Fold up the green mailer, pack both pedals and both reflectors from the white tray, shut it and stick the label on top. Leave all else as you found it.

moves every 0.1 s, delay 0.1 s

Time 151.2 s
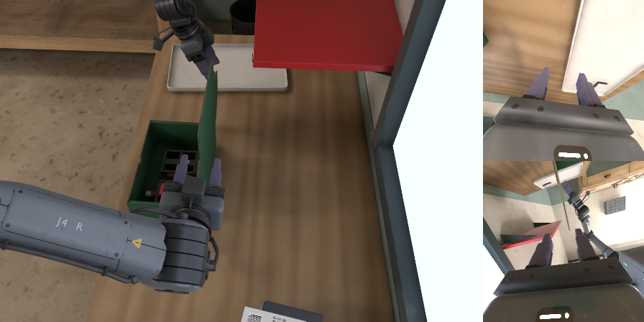C551 R478664378506521598401492508045e415598317 L479716501540591498504500600054e446598562

L529511551501499500500e499490508
L530510551e500492505
L531510550500499500500e501495502
L528510547e502498500
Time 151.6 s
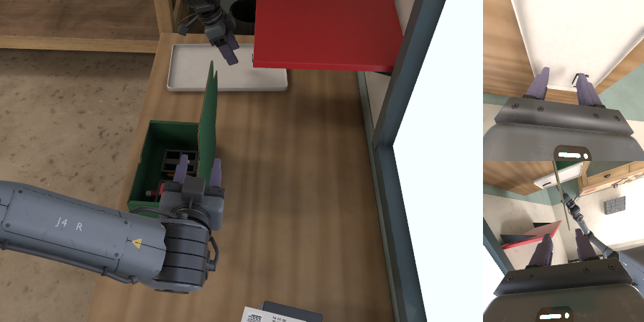C551 R478664378506521598401491508045e415599317 L493721524540591499504500600054e445594566

L516506529
L504502509
L500500500
hold
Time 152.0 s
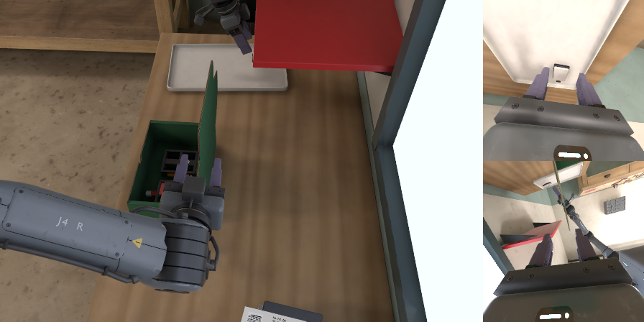C551 R479664378506521598401492508045e415599317 L501723537540591499503500600054e446593566

L503501500
L518507499
L533513498
L529516497
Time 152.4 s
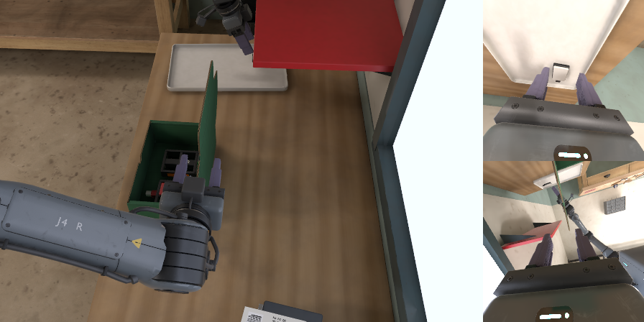C551 R478664378506521598401491508045e415599317 L504725537540592499503500600054e447595564

L515517499500500500478
L504514501
L501509500
L500504500
